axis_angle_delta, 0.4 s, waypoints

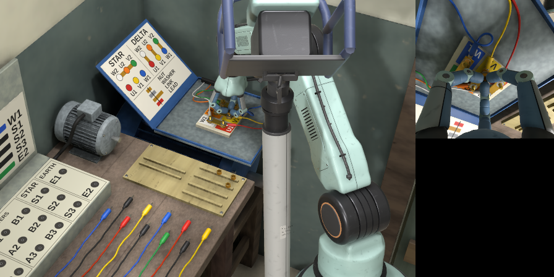R 558 31 34, 1 0 -100, -76 65 0, 7, tips 0 -11 132, 11 6 132, -10 6 132. Base. Camera -847 685 1344, 68 -28 -67, -37 -93 2

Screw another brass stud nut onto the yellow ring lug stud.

position: -0.1 0.1 -0.3; rotation: 0.00 0.00 -1.00 10.1; gripper: 0.0; thumb: 0.0 0.5 -0.3; index: -0.7 -0.4 -0.5; middle: 0.7 -0.4 -0.5
